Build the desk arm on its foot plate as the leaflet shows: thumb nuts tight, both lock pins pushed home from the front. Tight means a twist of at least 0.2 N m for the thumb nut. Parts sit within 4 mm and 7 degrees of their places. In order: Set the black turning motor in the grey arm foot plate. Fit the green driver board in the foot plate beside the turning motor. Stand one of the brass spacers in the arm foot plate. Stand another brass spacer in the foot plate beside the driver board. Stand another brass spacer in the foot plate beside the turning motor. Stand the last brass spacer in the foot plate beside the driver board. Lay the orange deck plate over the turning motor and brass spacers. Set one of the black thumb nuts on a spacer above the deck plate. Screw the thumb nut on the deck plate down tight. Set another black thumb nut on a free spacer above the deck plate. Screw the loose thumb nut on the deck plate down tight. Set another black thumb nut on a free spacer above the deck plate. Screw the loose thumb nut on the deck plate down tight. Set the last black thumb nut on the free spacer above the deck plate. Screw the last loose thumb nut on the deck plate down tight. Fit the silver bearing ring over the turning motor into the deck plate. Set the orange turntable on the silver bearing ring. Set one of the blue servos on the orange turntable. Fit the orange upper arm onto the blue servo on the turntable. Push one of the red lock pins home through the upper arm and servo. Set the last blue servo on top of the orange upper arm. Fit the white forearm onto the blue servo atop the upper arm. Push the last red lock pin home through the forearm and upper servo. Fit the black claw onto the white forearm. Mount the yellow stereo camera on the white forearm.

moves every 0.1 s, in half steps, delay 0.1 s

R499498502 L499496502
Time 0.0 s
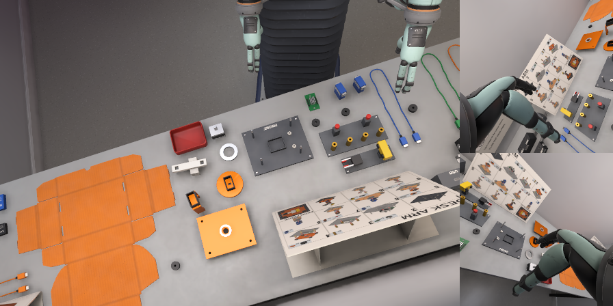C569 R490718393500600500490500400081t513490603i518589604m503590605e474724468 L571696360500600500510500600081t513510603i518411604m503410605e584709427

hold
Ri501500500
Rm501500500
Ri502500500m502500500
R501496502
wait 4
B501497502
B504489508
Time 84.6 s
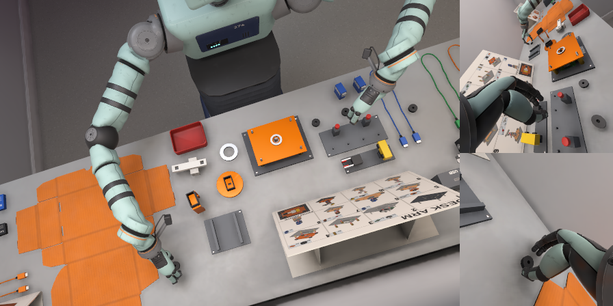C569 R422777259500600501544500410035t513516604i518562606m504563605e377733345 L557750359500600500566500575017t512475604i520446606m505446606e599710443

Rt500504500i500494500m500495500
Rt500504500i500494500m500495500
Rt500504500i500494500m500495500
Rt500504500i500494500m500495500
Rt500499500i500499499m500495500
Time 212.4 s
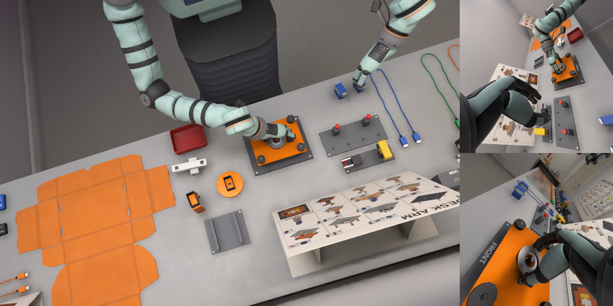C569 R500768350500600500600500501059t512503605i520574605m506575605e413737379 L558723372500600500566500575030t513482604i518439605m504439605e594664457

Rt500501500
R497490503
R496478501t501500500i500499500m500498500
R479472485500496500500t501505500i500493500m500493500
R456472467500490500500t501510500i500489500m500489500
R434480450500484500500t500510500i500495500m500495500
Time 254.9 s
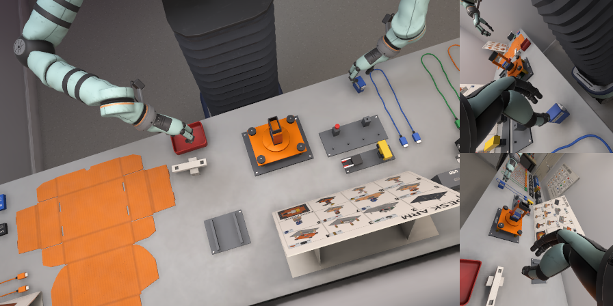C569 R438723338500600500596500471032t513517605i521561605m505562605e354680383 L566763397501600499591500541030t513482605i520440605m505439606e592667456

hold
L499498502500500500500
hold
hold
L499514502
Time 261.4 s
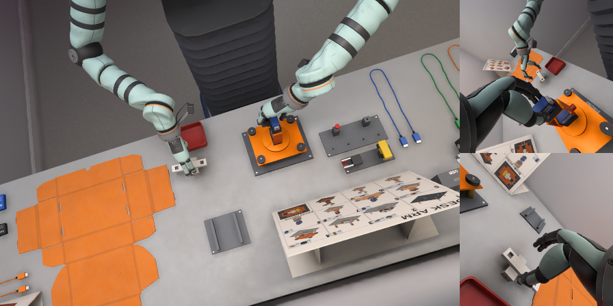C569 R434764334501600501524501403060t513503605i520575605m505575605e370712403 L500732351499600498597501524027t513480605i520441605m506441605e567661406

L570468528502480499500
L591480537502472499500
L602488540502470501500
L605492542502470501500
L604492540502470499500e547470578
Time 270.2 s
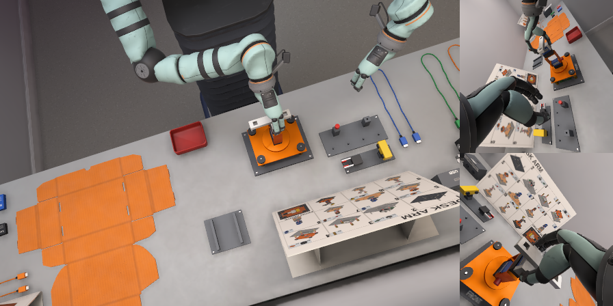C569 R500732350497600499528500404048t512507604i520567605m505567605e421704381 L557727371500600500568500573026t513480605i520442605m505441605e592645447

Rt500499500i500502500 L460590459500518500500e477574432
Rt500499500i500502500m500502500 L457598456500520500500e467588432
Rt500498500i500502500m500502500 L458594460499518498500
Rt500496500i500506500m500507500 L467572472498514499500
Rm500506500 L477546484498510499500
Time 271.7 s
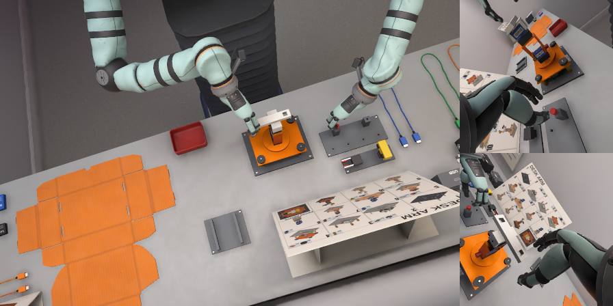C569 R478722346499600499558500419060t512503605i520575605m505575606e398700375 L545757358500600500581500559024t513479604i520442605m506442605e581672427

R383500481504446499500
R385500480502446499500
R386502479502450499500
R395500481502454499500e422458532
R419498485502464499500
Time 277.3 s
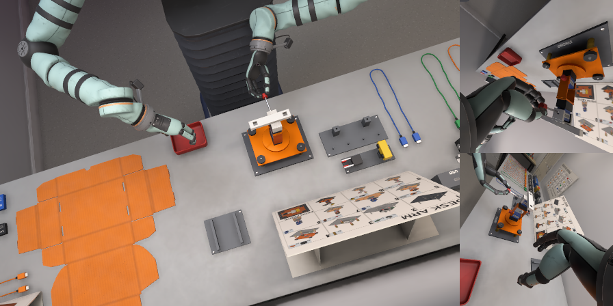C569 R437723338500600500596500471060t512503605i520575605m505575606e355683384 L493736372528500404575438522006t513471605i520452605m506454606e565696426

L502498501
hold
L502498501i499504499
hold
L501498502
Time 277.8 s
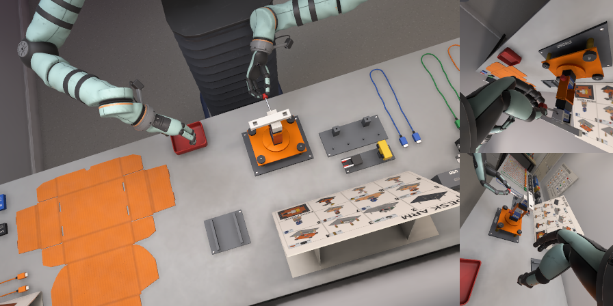C569 R437723338500600500596500471060t512503605i520575605m505575606e355683384 L493736372528500404575438522006t513471605i520451605m505454606e565696426

hold
L500498500498498499500
L500498500498496499500
hold
hold
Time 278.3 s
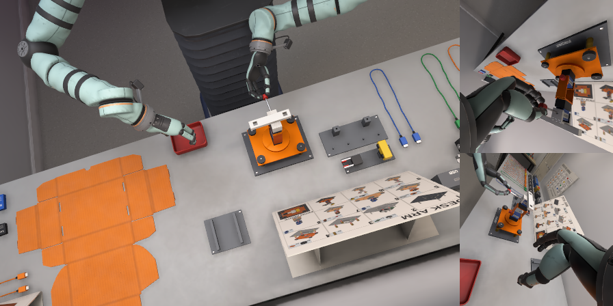C569 R437723338500600500596500471060t512503605i520575605m505575606e355683384 L493736372529499404575438524006t513471605i520452605m505454606e564697427

L503496503498502501500
L505496503498506499500
L504496501498506499500
L504496499
L503498497
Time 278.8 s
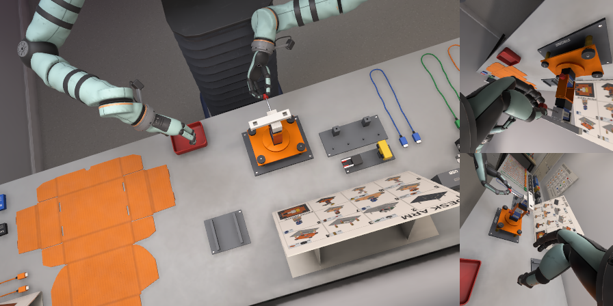C569 R437723338500600500596500471060t512503605i520575605m505575606e355683384 L493736372526497404575438522006t513471605i520452605m505454606e566696426

L503498495
L502498493
L503498495
L501496498
hold
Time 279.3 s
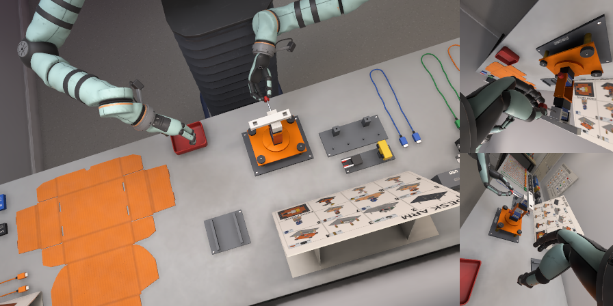C569 R437723338500600500596500471060t512503605i520575605m505575606e355683384 L494736370526498404575438522006t513471605i520452605m505454606e566695426

hold
hold
L503498495
L505498488
L506498486
L505498488
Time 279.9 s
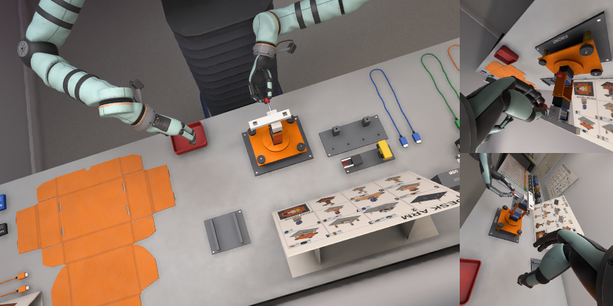C569 R437723338500600500596500471060t512503605i520575605m505575606e355683384 L494736368526497404575438522006t513471605i520452605m505454606e566694425

hold
hold
hold
hold
L503498495
L505498488
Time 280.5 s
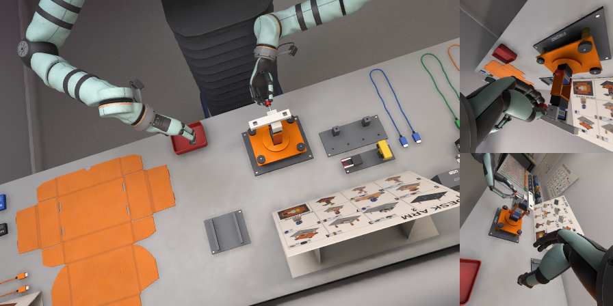C569 R437723338500600500596500471060t512503605i520575605m505575606e355683384 L495736366526497404575438522006t513471605i520452605m505454606e566693424

L506496486
L505496488
L503498495
hold
hold
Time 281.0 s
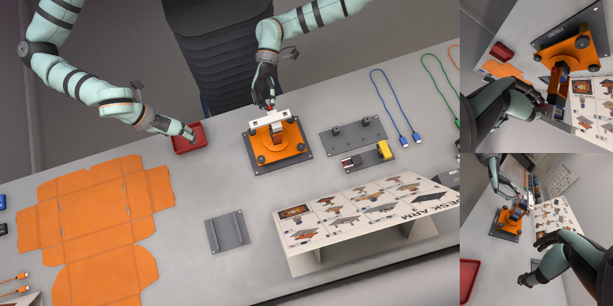C569 R437723338500600500596500471060t512503605i520575605m505575606e355683384 L496736363526497404575438522006t513471605i520452605m505454606e566692423

L501496502
hold
L502498499
L502498493
L504496491
L504496491
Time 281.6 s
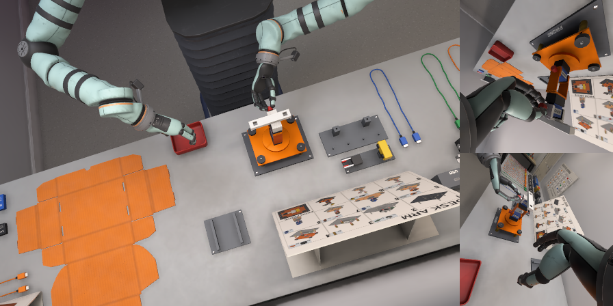C569 R437723338500600500596500471060t512503605i520575605m505575606e355683384 L496736362526498404575438522006t513471605i520452605m505454606e566692422

L504498493
hold
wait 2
Lt500496499i499502499m500503499
Lt500499500i500501500m500501500
Lt500501500i500499500m500499500
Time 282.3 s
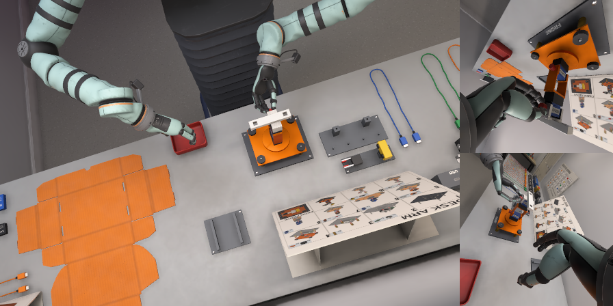C569 R437723338500600500596500471060t512503605i520575605m505575606e355683384 L497736360526497404575438522006t513472605i520452605m505454606e566691422

Lt500502500i500498500m500498500
Lt500502500i500497500m500497500
Lt500503500i500497500m500497500
Li500496500m500494500
hold
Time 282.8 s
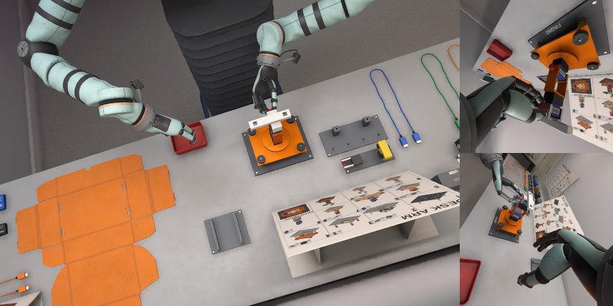C569 R437723338500600500596500471060t512503605i520575605m505575606e355683384 L497736360526498404575438522012t512475605i520448605m505451606e566691422

Lt500500499i500499500m500496499
hold
Lm501500500
hold
L497496513e499500498
L493498535501498502500e501510510
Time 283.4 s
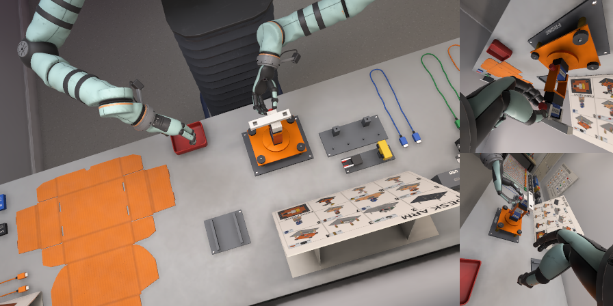C569 R437723338500600500596500471060t512503605i520575605m505575606e355683384 L497736360526498404575438522017t512475604i520446605m505446606e566691422

L506502546501488512500t500506500i500494500m500494500e507524533
L533508543504474530500t500511500i500489500m500489500e515530556
L553512535507464542500e521530567
L562514530508458545500e521524569
L565514524506458546500
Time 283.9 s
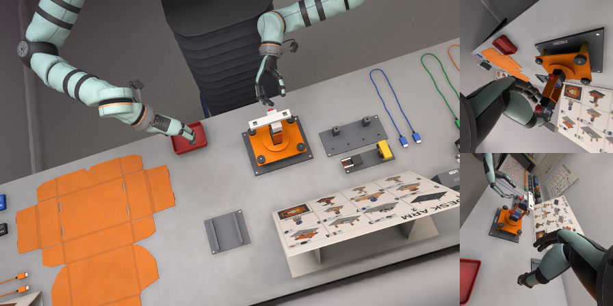C569 R437723338500600500596500471060t512503605i520575605m505575606e355683384 L503738370542508410581452534034t512484604i520437605m506437606e569697433

L564514520506458546500
L562514514508458545500
L560514506508458545500
L557516497506458546500e509502533
L558516484506458546500
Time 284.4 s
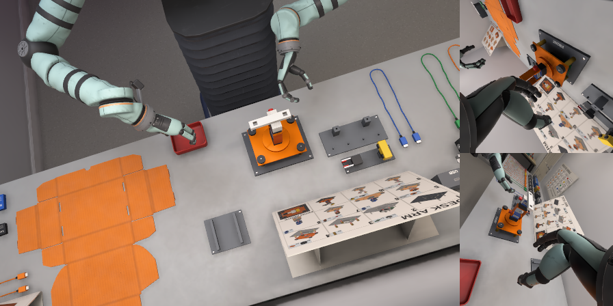C569 R437723338500600500596500471060t512503605i520575605m505575606e355683384 L521744375564540434575485564038t512486604i520435605m506435606e574700449

L556516470509458547500
L553518460509458547500
L550520447508458545500
L548520435508458545500e489502468
L547520429506458546500e489498460
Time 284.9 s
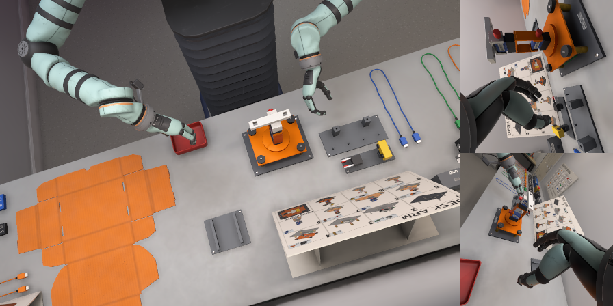C569 R437723338500600500596500471060t512503605i520575605m505575606e355683384 L537751366559573465545506589038t512486604i520435605m506435606e574701451

L549520428506458546500
L549520428509460547500
L548522427509460547500
L549522428506460546500
L548520433506460544500
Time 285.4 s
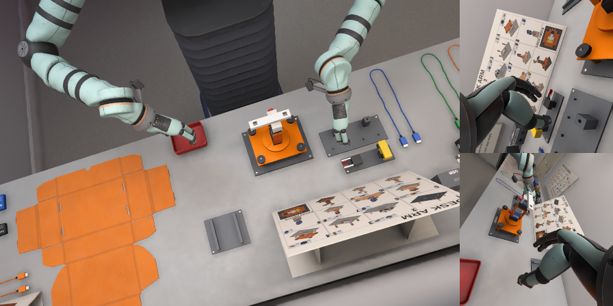C569 R437723338500600500596500471060t512503605i520575605m505575606e355683384 L549759346529595491501509600038t512486604i520435605m506435606e569700438

L538516444506468536500
L528512459503478526500
L517504479502486514500
L507498494
hold
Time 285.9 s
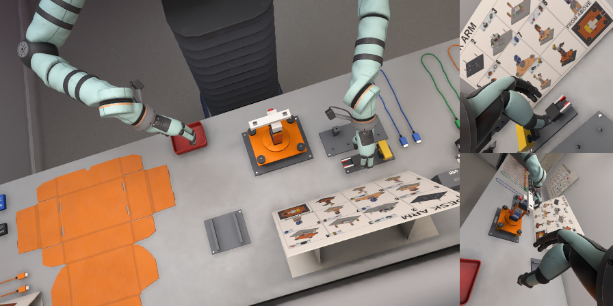C569 R437723338500600500596500471060t512503605i520575605m505575606e355683384 L558764333499600501473499596038t512486604i520435605m506435606e563697425

hold
hold
L499514502
L497530505499502498500
L497536505
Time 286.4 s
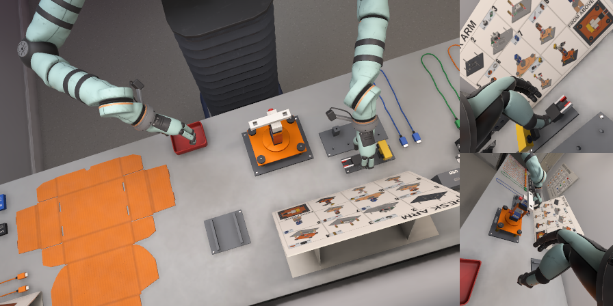C569 R437723338500600500596500471060t512503605i520575605m505575606e355683384 L558765333500600500473500596038t512486604i520435605m506435606e562698425

L499536504t500497500i500503500m500504500
L499528502t500495500i500505500m500506500
L501518502t500495500i500505500m500506500
Lt500496501i500505500m500506500
Lt500496500i500506500m500506500
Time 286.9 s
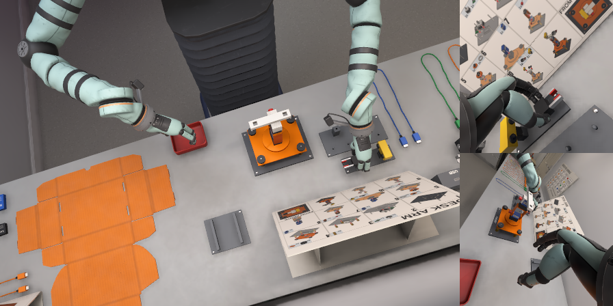C569 R437723338500600500596500471060t512503605i520575605m505575606e355683384 L558774333500600500473500596030t512482604i520440605m506440606e558700423

L501498504t500496500i500506500m500506500
Lt500500499i500504500m500501499
Lt501492498i499502499m499504498
Lt501485497i499504498m499506497
L501492502t502481495i499507498m499508497
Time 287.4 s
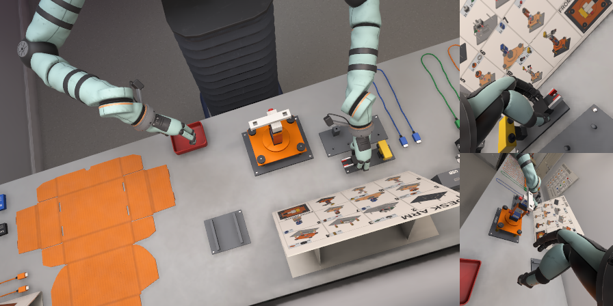C569 R437723338500600500596500471060t512503605i520575605m505575606e355683384 L558775333500600500473500596025t513482604i520444606m506444606e558700423

L501470502
L496446501i499508498m500509497e530482510
L479422506t501484496
L461402511
L449392512
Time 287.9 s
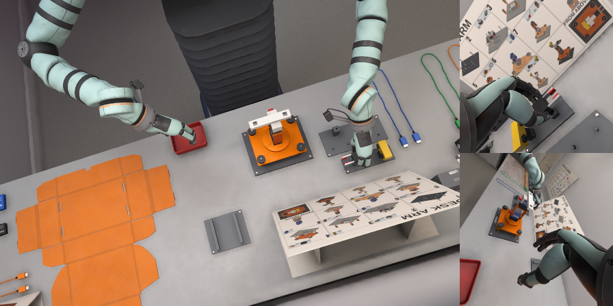C569 R437723338500600500596500471060t512503605i520575605m505575606e355683384 L556764333501600500473500596023t513479604i520444605m505444606e563698426

L439388513
L429392513
L419398514
L407408517e485488467
L398424520501500498500
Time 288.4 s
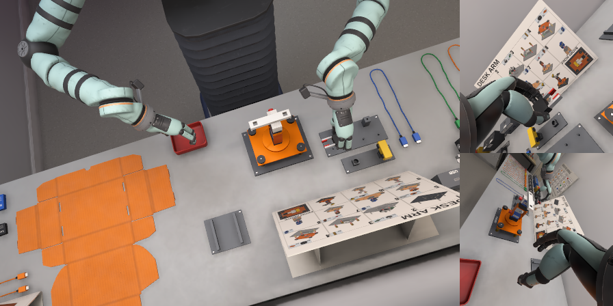C569 R437723338500600500596500471060t512503605i520575605m505575606e355683384 L538735337501600499473501596023t513480604i520444605m506444606e567694426

L387440521
L380454523
L376460524
L378464523
L392474522
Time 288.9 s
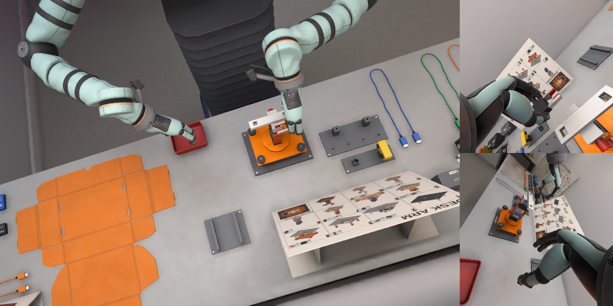C569 R437723338500600500596500471060t512503605i520575605m505575606e355683384 L507720342502600500473501596023t513480604i520444605m506444606e553696414

L412488518e434504472
L445510513e463502487
L479526508
L499520504
hold
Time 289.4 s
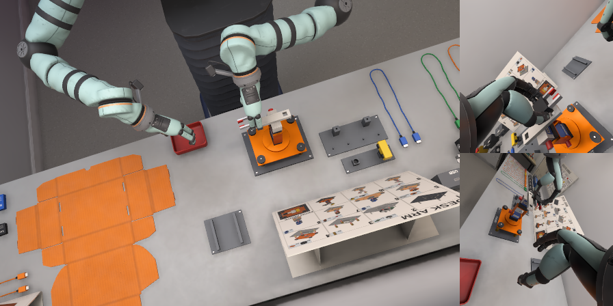C569 R437723338500600500596500471060t512503605i520575605m505575606e355683384 L487720346502600500473500596023t513480604i520444605m506444606e539698409

hold
hold
L499498502
L499500504500504500500t500483496
L500502508500506500500
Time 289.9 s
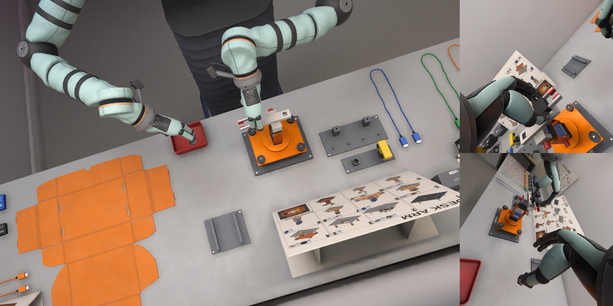C569 R437723338500600500596500471060t512503605i520575605m505575606e355683384 L487722346502600500473500596023t513480604i520444605m506444606e539699409

L502504506500504500500
L503506503
L503506503
L501506504
L501506502
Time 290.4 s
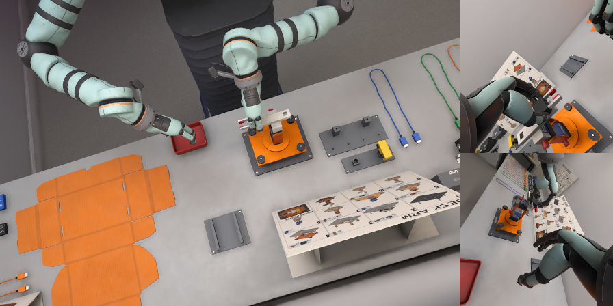C569 R437723338500600500596500471060t512503605i520575605m505575606e355683384 L487724346502600500476500597023t512480605i520444605m506444606e541699410

L501504502
L503504503
L503504503
L501502502
hold
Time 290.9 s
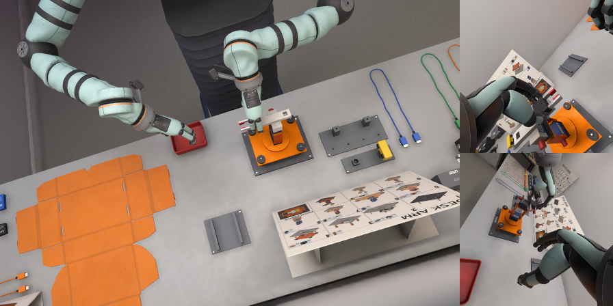C569 R437723338500600500596500471060t512503605i520575605m505575606e355683384 L487726346502600500476500597023t512480605i520444605m506444606e541699411

hold
L503498503
Lt501487497i499506499m500507498
Lt500496499i500502499m500502499
Lt500501500i500499500m500499500
Lt500501500i500499500m500499500
Lt500502500i500498500m500498500
Lt500502500i500497500m500498500
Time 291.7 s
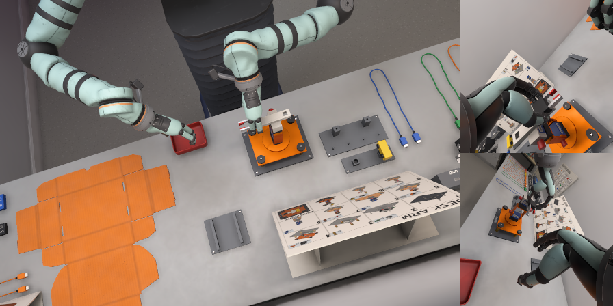C569 R437723338500600500596500471060t512503605i520575605m505575606e355683384 L487726346502600500476500597026t512482605i520443605m506443606e541699411

Lt500505500i500495500m500494500
Lt500503500
Lt500501500m500497500
hold
hold
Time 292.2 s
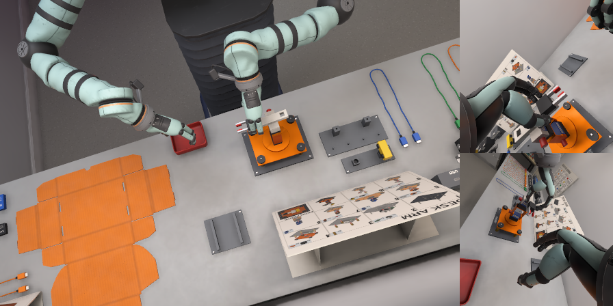C569 R437723338500600500596500471060t512503605i520575605m505575606e355683384 L487726346502600500476500597035t512485605i520438605m506437606e541699411

hold
L501494502
L501484502
L507472502t501501500i499498500m499498500
L533470499t501507500i499492500m499493500
L563476497t500513500i500487500m500487500
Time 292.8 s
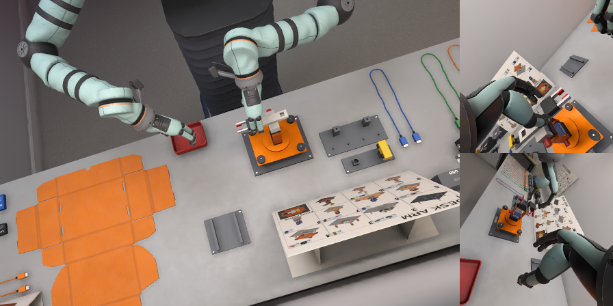C569 R437723338500600500596500471060t512503605i520575605m505575606e355683384 L488722346502600500476500597037t513485605i520436606m505436606e541699410

L592492495500498500500t500513500i500488500m500488500e568484523
L612506492
L620512492501498502500m500497499
L620512492
L616512491500498500500
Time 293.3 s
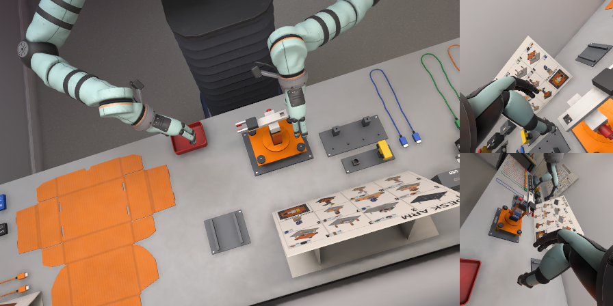C569 R437723338500600500596500471060t512503605i520575605m505575606e355683384 L516723344501600501475500597064t513499605i520423606m505423605e558695418

L616516491
L616522491498498501500
L614532491
L608546493500498500500
L600556493
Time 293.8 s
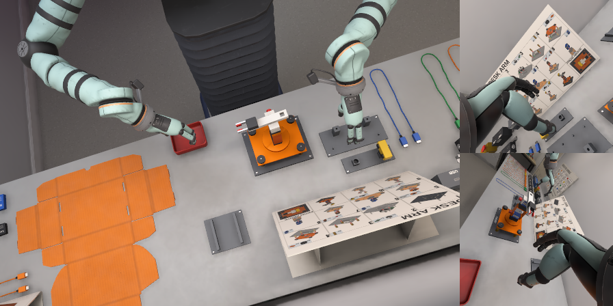C569 R437723338500600500596500471060t512503605i520575605m505575606e355683384 L548730340500600500473500596064t513499605i520423606m505423605e572691430

L592568493498498501500
L583578494498498501500
L576582496
L567578496
L549558499498498501500
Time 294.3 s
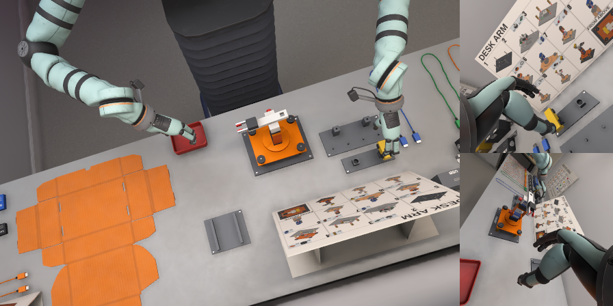C569 R437723338500600500596500471060t512503605i520575605m505575606e355683384 L572751338500600501472499596064t513499605i520423606m505423605e573692433

L531538500
L515518500
hold
hold
hold
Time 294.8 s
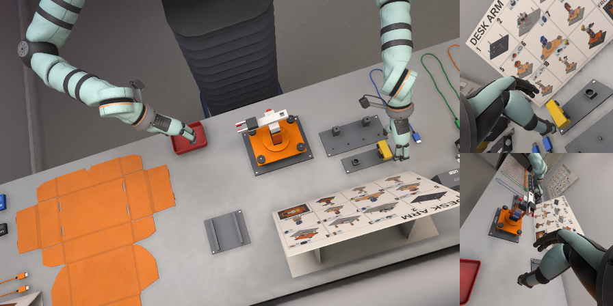C569 R437723338500600500596500471060t512503605i520575605m505575606e355683384 L579759338499600500472500596064t513499605i520423606m505423605e571694431

L499498502
L499498502
L496498501
hold
L499496502
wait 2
L495512505
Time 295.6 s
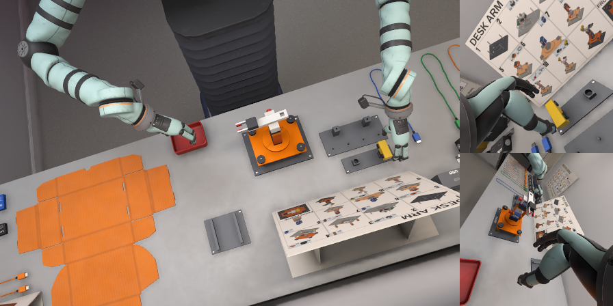C569 R437723338500600500596500471060t512503605i520575605m505575606e355683384 L578759338499600500472500596064t513499605i520423606m505423605e571694431

L490528509501502498500
L492534508
L495534505t500498500i500502500m500503500
L499528502t500496500i500504500m500505500
L501518502t500496500m500505500
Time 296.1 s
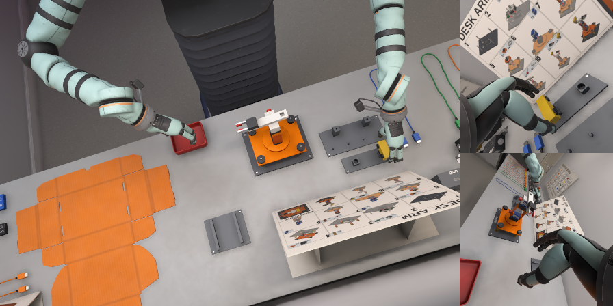C569 R437723338500600500596500471060t512503605i520575605m505575606e355683384 L577766339500600501472499596063t513499605i520423606m505423605e568697430

L499506502t500496500i500504500m500505500
Lt500496500i500504500m500505500
Lt500496500i500504500m500505500
Lt500501500i500504500m501500500
Li500504500m500499500
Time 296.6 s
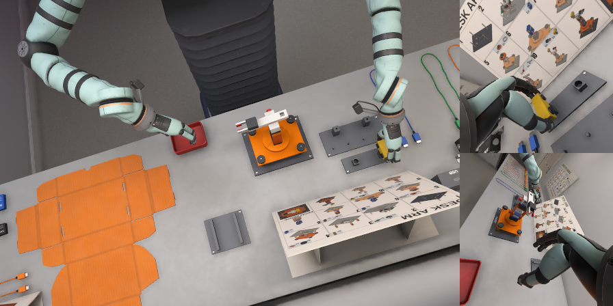C569 R437723338500600500596500471060t512503605i520575605m505575606e355683384 L577769339500600501472499596052t513494605i520429606m505430605e566698429

Lt500497500i500501500m500502500
Lt500489500i500502500m500505500
Lt501483499i500505500m500508499
L501496502t501483498i499507499m500508498
Lt501483498i499509499m499509498
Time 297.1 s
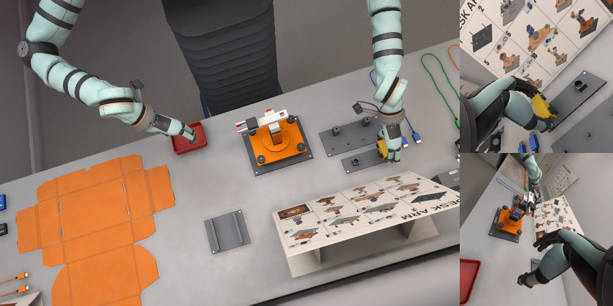C569 R437723338500600500596500471060t512503605i520575605m505575606e355683384 L577769339500600501472499596050t513493605i520430606m506431605e566698429

Lm499510498
hold
hold
L499472502
L495446504e527482513
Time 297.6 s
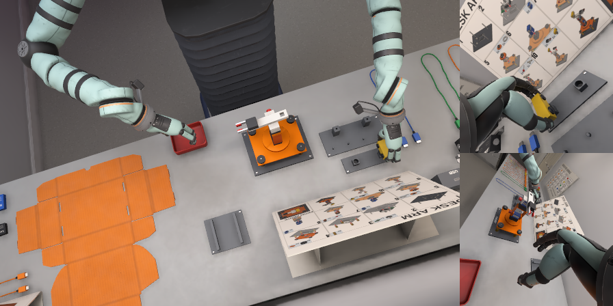C569 R437723338500600500596500471060t512503605i520575605m505575606e355683384 L577769339500600501472499596049t513493605i520431605m505431605e566697429

L471432508e528482519
L441426512499500498500
L419424514501500498500
L403426516503500497500
L397426516501500496500
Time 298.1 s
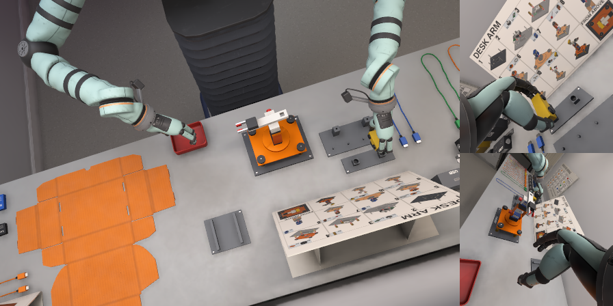C569 R438723338500600500596500471060t512503605i520575605m505575606e355683384 L566752341502600501472500596049t513493605i520431605m505431605e572695435

L397426516501500496500
L397426516503502497500
L397426518503502497500
L397426518503500497500e467502455
L397426518503500497500e458500445
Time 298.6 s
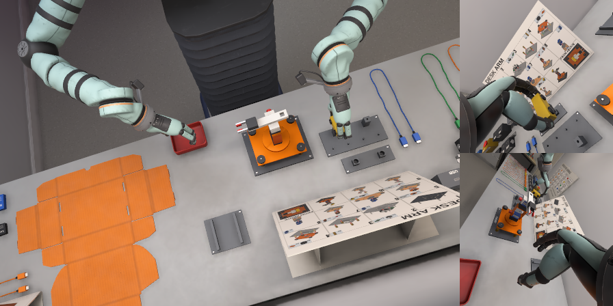C569 R437723338500600500596500471060t512503605i520575605m505575606e355683384 L538732345506600502473500596049t513493605i520431605m505431605e568697430

L397426518503500495500t499483498
L399428518
L405438516501502496500
L419454514
L451488511501500498500
